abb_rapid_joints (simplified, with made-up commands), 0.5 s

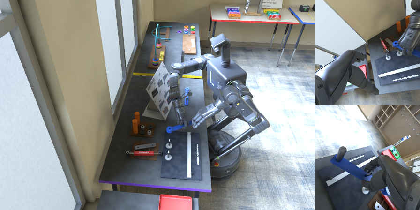R joints 105 -14 -88 55 113 -61 -32, 470 254 172, -1 0 -100, -11 99 0, 22, tips 15 26 124, 23 63 126, 5 63 125, -10 43 56, -22 42 51. L joints 111 76 -55 91 91 -100 4, 451 460 372, 0 0 -100, -98 21 0, 96, tips 15 12 123, 21 -106 124, 4 -106 125, -13 -107 122, -28 -104 102. Torso joints 185. Base. Camera 1021 1319 1313, -25 -73 -63, -95 33 0
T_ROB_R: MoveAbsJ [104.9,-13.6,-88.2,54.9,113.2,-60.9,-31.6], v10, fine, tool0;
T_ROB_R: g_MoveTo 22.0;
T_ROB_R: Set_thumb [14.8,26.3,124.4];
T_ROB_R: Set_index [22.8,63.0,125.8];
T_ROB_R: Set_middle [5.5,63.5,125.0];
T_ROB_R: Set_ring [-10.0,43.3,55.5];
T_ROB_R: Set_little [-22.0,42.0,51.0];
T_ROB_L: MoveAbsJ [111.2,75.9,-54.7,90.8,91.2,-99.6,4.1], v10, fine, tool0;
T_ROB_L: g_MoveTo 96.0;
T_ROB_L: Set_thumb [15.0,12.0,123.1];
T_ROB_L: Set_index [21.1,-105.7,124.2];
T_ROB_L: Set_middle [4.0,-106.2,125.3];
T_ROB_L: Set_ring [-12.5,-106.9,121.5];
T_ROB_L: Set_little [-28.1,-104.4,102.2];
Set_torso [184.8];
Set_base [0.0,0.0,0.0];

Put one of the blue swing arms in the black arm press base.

T_ROB_R: MoveAbsJ [98.5,-13.1,-90.5,56.4,108.8,-56.6,-32.4], v150, fine, tool0;
T_ROB_R: g_MoveTo 7.0;
T_ROB_R: Set_thumb [18.3,57.5,112.5];
T_ROB_R: Set_index [20.7,45.2,119.0];
T_ROB_R: Set_middle [5.3,50.8,119.4];
T_ROB_R: Set_ring [-10.3,42.7,55.6];
T_ROB_R: Set_little [-21.3,41.2,50.7];
T_ROB_L: MoveAbsJ [111.1,76.0,-54.7,90.8,91.2,-99.6,4.0], v10, fine, tool0;
Set_base [0.1,0.0,0.0];
